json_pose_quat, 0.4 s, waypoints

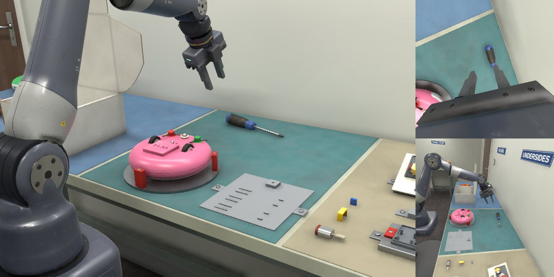R 659 38 161, 44 3 -90, 89 -15 43, 41. Base. Camera -317 -677 464, 74 57 -36, 59 -80 -5
{"arm": {"position": [0.659, 0.038, 0.161], "rotation": [0.136, 0.737, 0.636, 0.182], "gripper": 0.041}, "base": [0.000, 0.000, 0.000]}

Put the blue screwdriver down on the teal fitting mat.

{"done": true}
